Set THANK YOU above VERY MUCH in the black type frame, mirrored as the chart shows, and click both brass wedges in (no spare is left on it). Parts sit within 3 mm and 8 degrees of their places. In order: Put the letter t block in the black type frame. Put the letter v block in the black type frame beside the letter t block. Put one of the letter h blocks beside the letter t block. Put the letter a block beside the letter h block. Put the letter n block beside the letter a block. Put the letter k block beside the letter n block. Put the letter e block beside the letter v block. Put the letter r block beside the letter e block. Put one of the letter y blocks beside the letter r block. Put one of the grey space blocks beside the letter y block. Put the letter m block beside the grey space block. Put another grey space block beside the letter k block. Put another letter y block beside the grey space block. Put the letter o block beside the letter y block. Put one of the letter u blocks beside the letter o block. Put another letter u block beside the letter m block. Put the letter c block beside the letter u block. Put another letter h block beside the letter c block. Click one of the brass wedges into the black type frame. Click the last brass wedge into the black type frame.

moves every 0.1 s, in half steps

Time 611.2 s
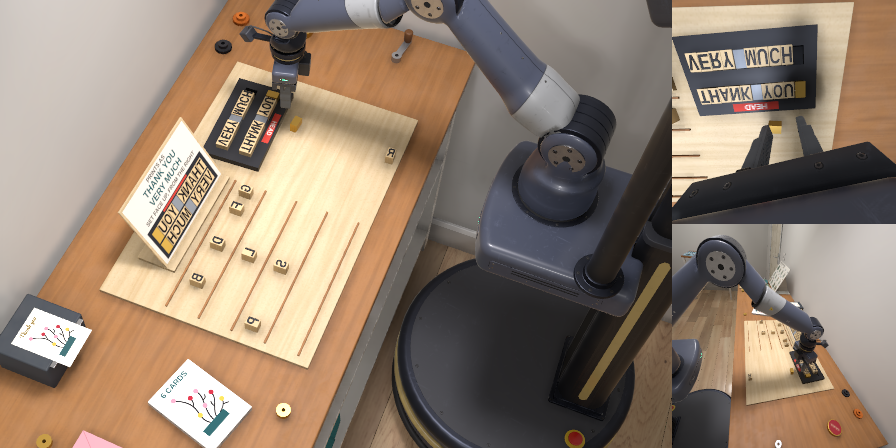C557 R491887576500600500517500599036e554778546

R517500475498556501500
R517504475500534500500
R515506480499516498500
R508506491
R504506499
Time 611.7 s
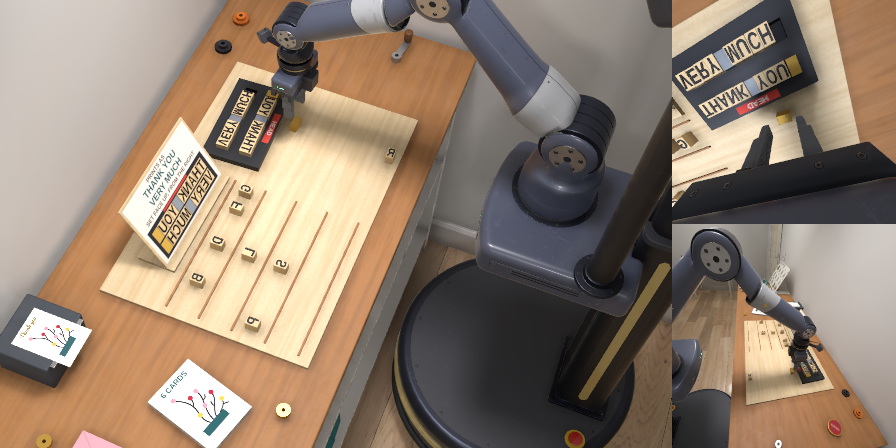C557 R495888571500600500546500589036e555776544

hold
hold
R502498499
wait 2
R502512499
R501528497
R501540497500498500500
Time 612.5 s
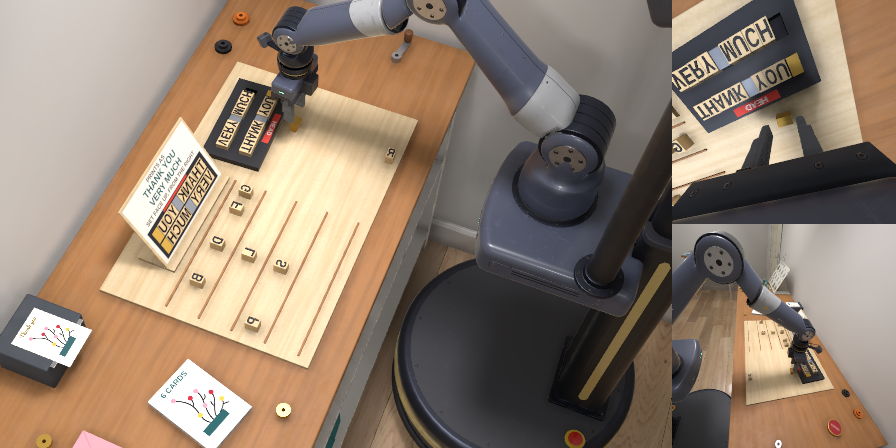C557 R495892570500600500545500589036e553778544

R500542500
R500532500
R502518499
R502506499
hold
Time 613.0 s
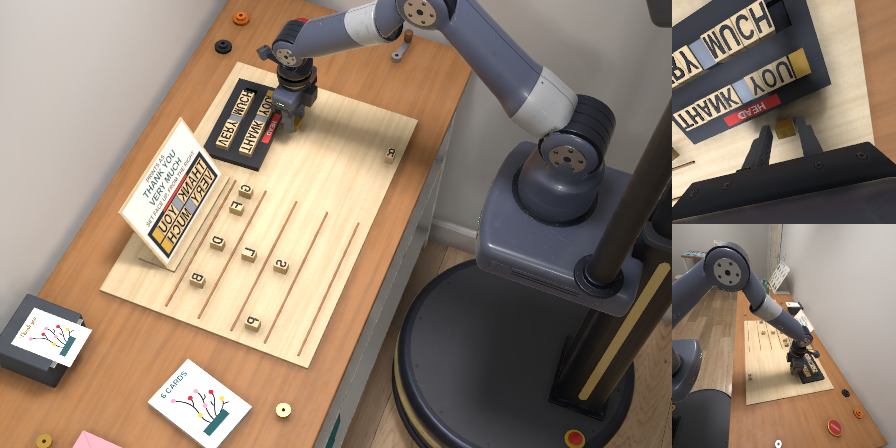C557 R495900570500600500545500590036e551782545

hold
R502498499501500502479
hold
hold
hold
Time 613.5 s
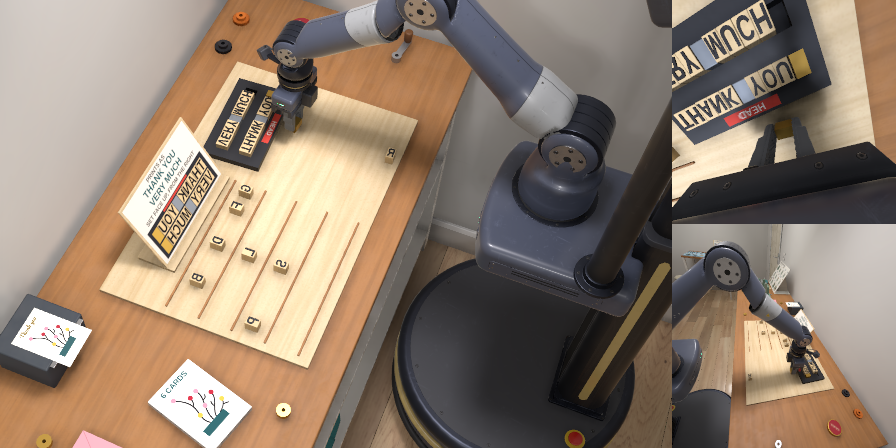C557 R494900570500600500545500590024e551782545

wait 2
R503484501
R503468501
R499452504500508500500
R492446509500522500500
R478454522500548500500
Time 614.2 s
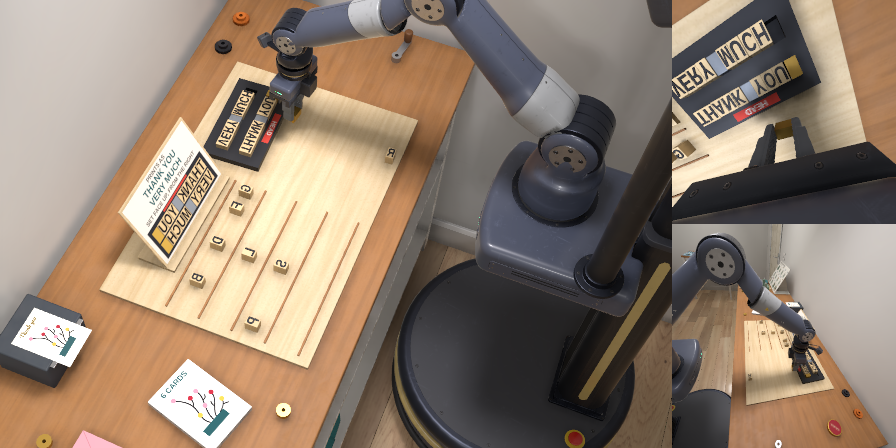C557 R494891571499600500551500586024e554777544

R466468532500570500500
R458482539498582501500
R455490542498588501500
R456496544500590500500
R456498544500590500500
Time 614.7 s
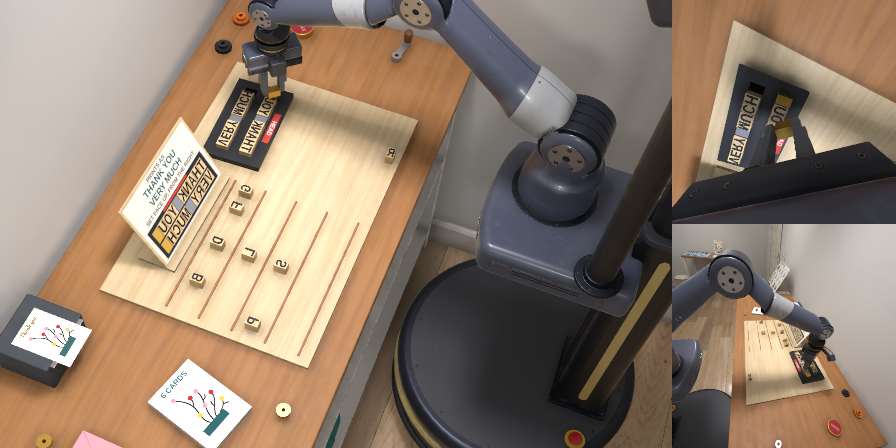C557 R482886582500600500597500526024e549786549

R457500542501584502500
R459504536501574502500
R468512530500552500500
R478518522500526500500
R489516512501510502500
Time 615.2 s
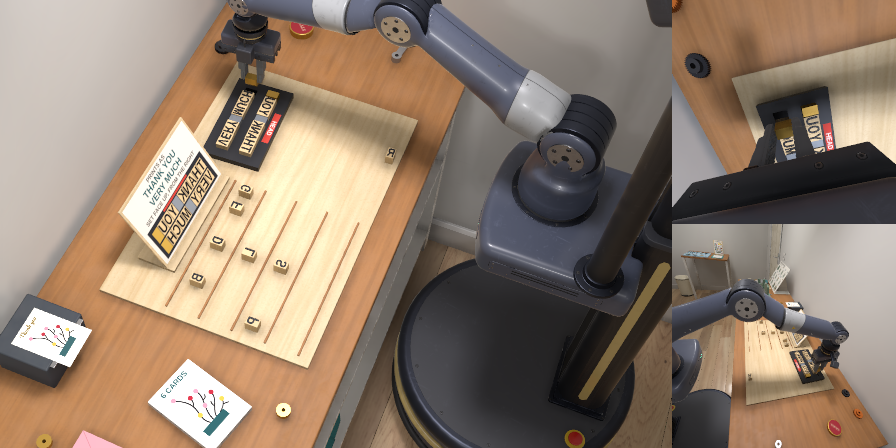C557 R472889591500600500595500470024e543802554

R497512503
hold
hold
R502498499
hold
hold
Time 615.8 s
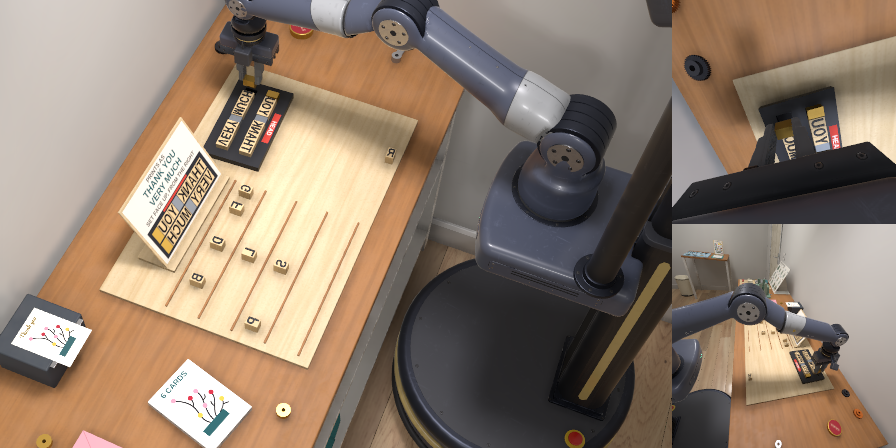C557 R471891591500600500595500468024e543804555

R501508502502502508500
R501516502502502514500
R503520501503500516500
R503520501504500511500
R502514499
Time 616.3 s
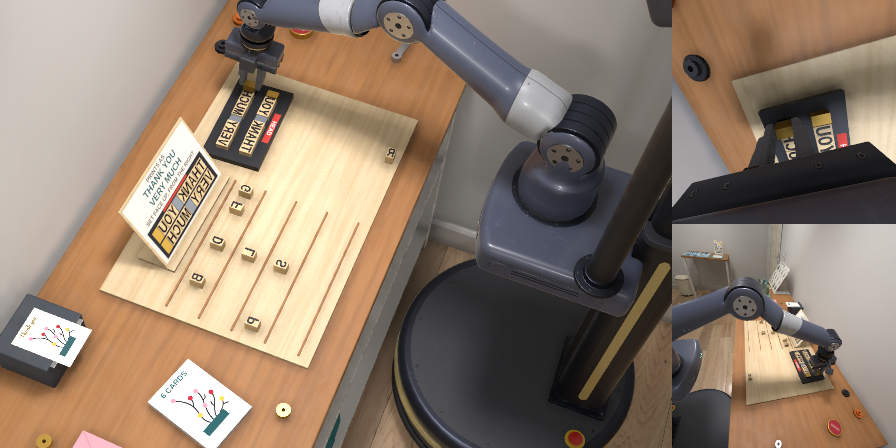C557 R471896592490599503594511468024e545799555

R504510499501500502500
R506506498
R508502498
R506504498498500492500
R502504499495500485500
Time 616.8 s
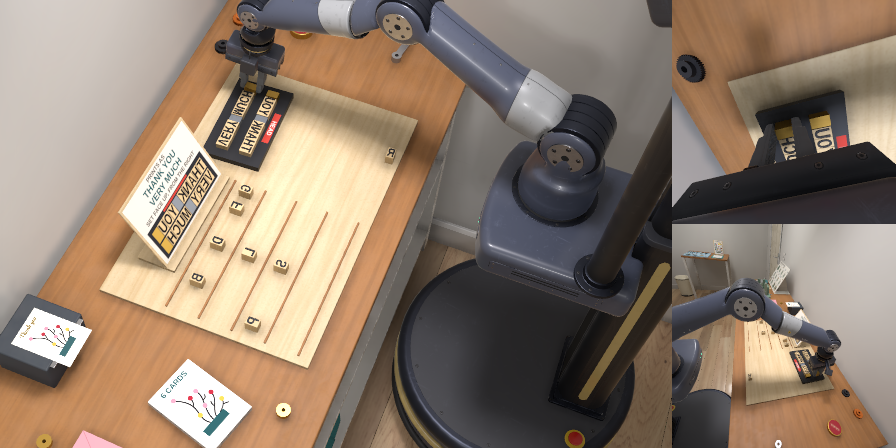C557 R472897592491600502594509468024e544800555

R501504502495500485500
R499504503497500490500
R501500502499500496500
hold
hold
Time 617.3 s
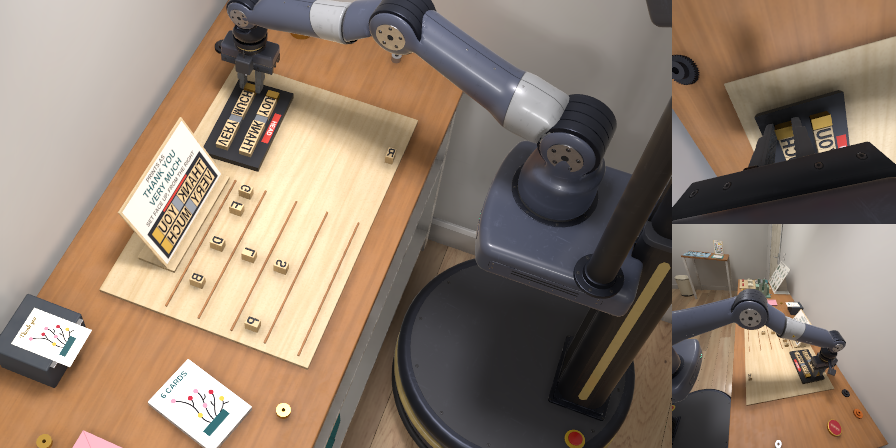C557 R471898592499600500595501468024e542807556

R500498500
hold
hold
R502504499500500500500
R502510499
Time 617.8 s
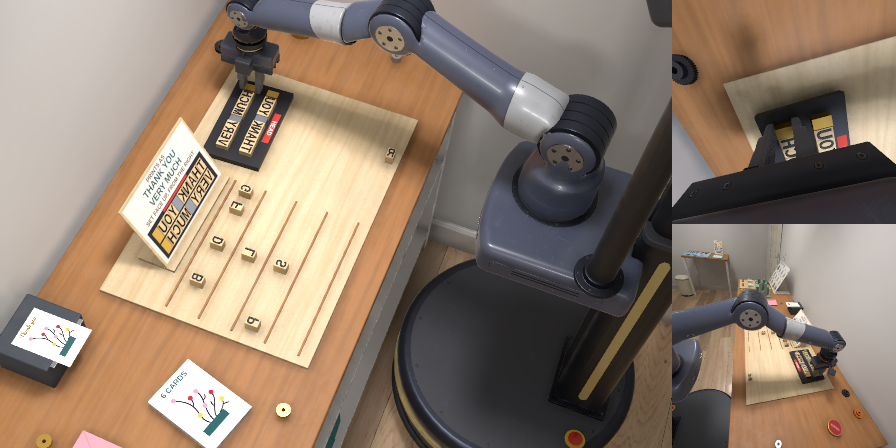C557 R471898592499600499595500468024e542808556

R502514499
R502522499
R502524499
R500524500
hold
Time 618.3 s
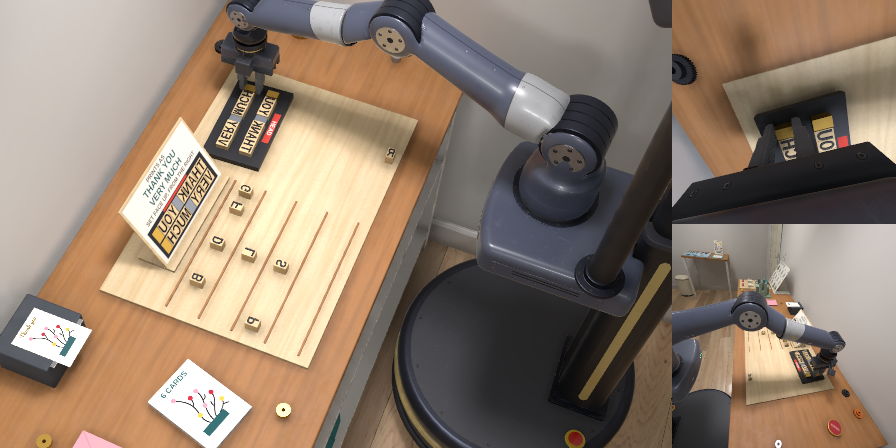C557 R471899592499600499595501468024e542809556

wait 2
R503510501
R503500501
R503496501
R500492500
hold
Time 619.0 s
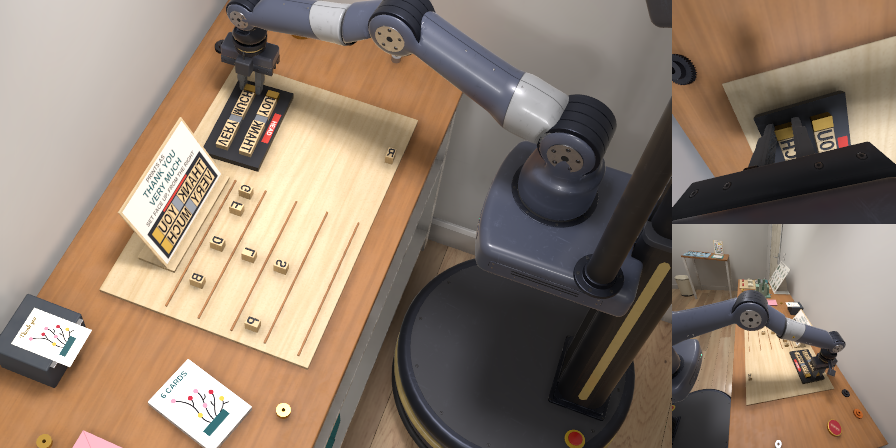C557 R471899592499600499595500468024e542808556

hold
R501492502500500500510
R501492502500500500509
R502496499
hold
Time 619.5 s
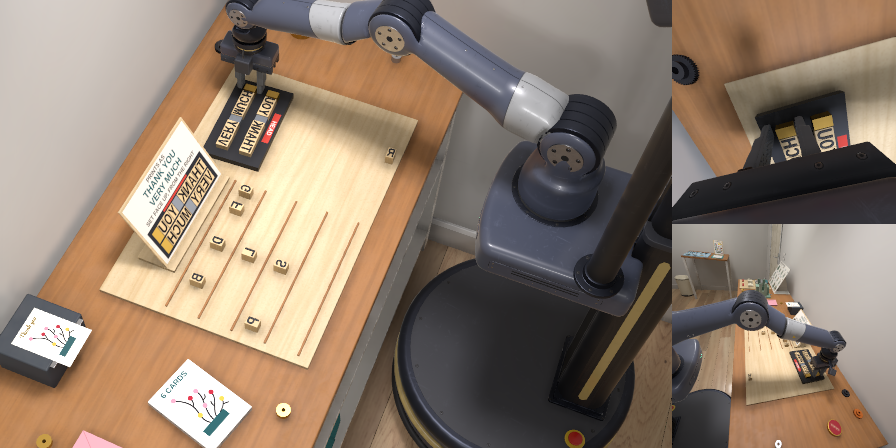C557 R471898592499600499595500468033e542808556

R502492499
R502476499
R504452499
R508422498
R515394493500500500537
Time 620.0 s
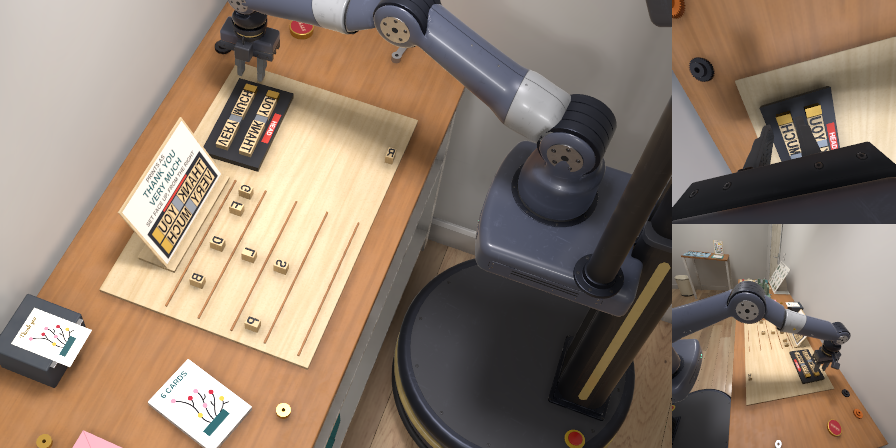C557 R472885592499600499595501468033e544802555

R529378486
R549386476
R572412464
R589446456
R596472452
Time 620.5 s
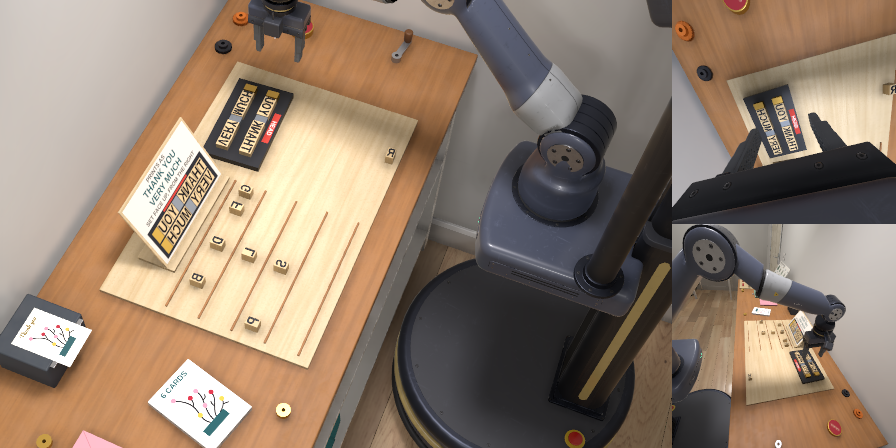C557 R489862583499600500595501468070e558774547

R587488457
R565494468
R542496480
R525498487
R513498494
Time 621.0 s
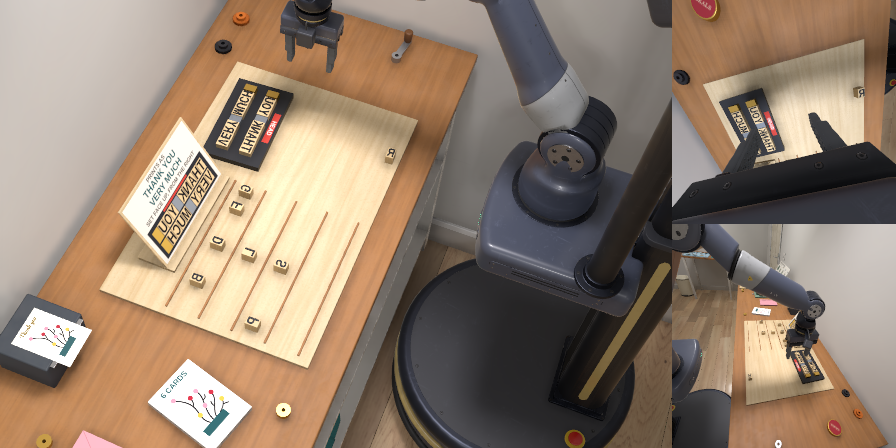C557 R502861576499600499595501468070e569762542

hold
hold
hold
R502500499
hold
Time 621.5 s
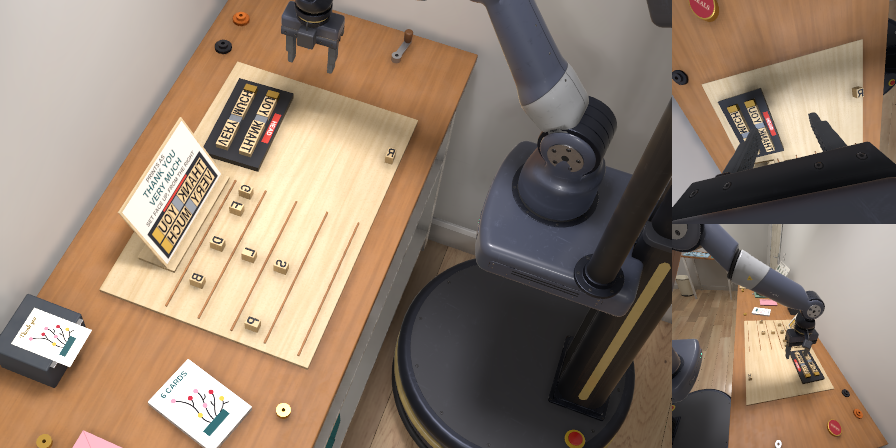C557 R503861576500600499595500468070e569762541

hold
hold
hold
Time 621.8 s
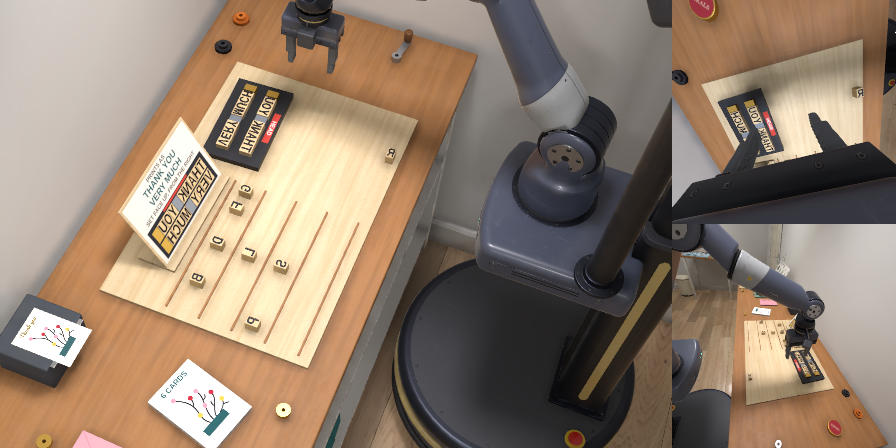C557 R502861576500600499595500468070e569762541

hold
hold
hold
hold
hold
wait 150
done
